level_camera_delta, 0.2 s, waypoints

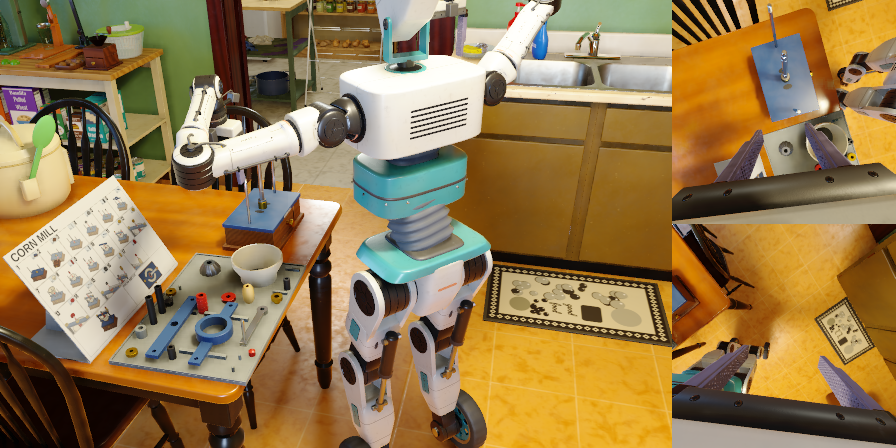R 310 517 1962, 0 100 0, 86 0 51, 128. L -314 723 1569, 6 99 14, 92 0 -40, 76. Base. Camera 1732, -1 49 87, 100 3 0

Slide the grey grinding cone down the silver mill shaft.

R500500500500500500500 L484541473502502498500 B500500500
